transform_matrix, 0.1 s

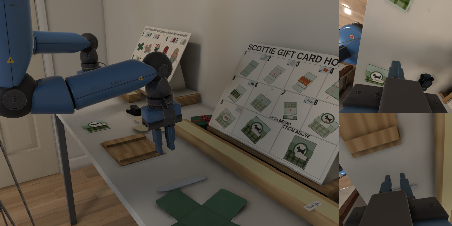R 318 -404 70, 10 -4 -99, 74 -67 10, 24. L 600 20 68, 0 0 -100, 90 -43 0, 0. Base. Camera -389 -702 452, 87 35 -35, 37 -93 -1
right matrix: 0.670 0.735 0.102 0.318 0.741 -0.670 -0.041 -0.404 0.038 0.103 -0.994 0.070; gripper: 0.024
left matrix: 0.427 0.904 0.002 0.600 0.904 -0.427 -0.001 0.020 0.000 0.002 -1.000 0.068; gripper: 0.000
base: 0.000 0.000 0.000

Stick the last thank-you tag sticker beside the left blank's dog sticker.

right matrix: 0.850 0.500 0.164 0.303 0.505 -0.863 0.012 -0.439 0.147 0.073 -0.986 0.070
left matrix: 0.427 0.904 0.002 0.600 0.904 -0.427 0.000 0.020 0.001 0.002 -1.000 0.068
